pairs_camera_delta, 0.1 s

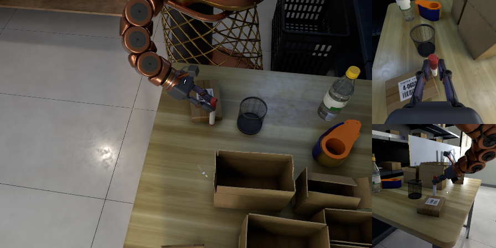R 73 -60 937, 81 48 32, -30 82 -48, 19. Camera 891, -4 -51 -86

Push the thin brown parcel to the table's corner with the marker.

position x=-3 y=-16 z=+9 rotation rx=+0.1 ry=-1.1 rz=-1.4 grip=-19
